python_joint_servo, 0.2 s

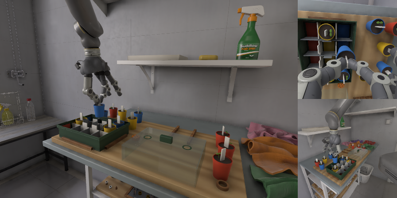R joints -29 23 24 113 -29 47 14, 398 394 166, 10 7 -99, 78 61 12, 0, tips 0 -12 175, 30 96 176, 0 8 177, -30 104 172. Torso joints 752. Base. Camera 326 -269 294, 42 89 -19, 91 -42 3
arm.servo_j([-0.514, 0.396, 0.427, 1.971, -0.515, 0.824, 0.246])
arm.gripper.move(0.000)
arm.move_thumb(0.000, -0.012, 0.175)
arm.move_index(0.030, 0.096, 0.176)
arm.move_middle(0.000, 0.008, 0.177)
arm.move_ring(-0.030, 0.104, 0.172)
torso.move(0.752)
base.move(0.000, 0.000, 0.000)

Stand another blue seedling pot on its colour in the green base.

arm.servo_j([-0.521, 0.405, 0.422, 1.971, -0.518, 0.814, 0.260])
arm.move_thumb(0.000, -0.002, 0.171)
arm.move_index(0.030, 0.094, 0.176)
arm.move_middle(0.000, -0.008, 0.170)
arm.move_ring(-0.030, 0.101, 0.174)
